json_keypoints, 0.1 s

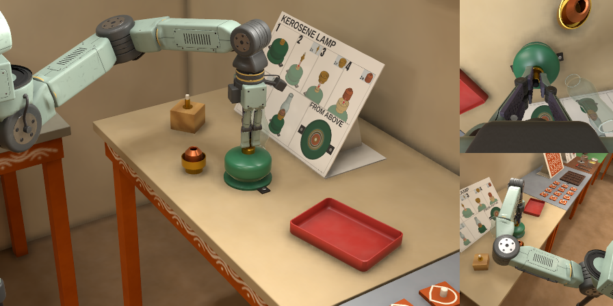R 724 -185 110, 0 0 -100, 26 97 0, 11. Camera -151 -1477 959, 47 73 -50, 85 -53 1
{"arm": {"points": [724.4, -184.8, 229.7, 720.2, -200.2, 109.7, 728.3, -170.0, 109.6]}}

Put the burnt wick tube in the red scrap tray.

{"arm": {"points": [724.3, -184.7, 254.5, 721.8, -194.8, 134.5, 727.0, -175.5, 134.5]}}
